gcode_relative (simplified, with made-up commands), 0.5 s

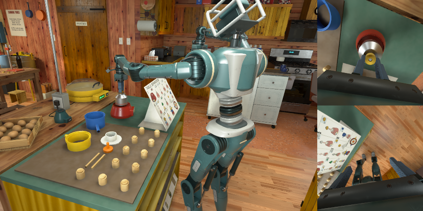R 395 -131 376, 0 0 -100, 0 -100 0, 110. L 595 380 184, -1 0 -100, 71 -71 -1, 28. Base. Camera -599 882 566, 77 -53 -36, -56 -83 3

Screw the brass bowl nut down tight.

T2 G91 G1 X1.1 Y1.5 Z-0.2 A-0.7 B-0.2 C-58.9 S0.0
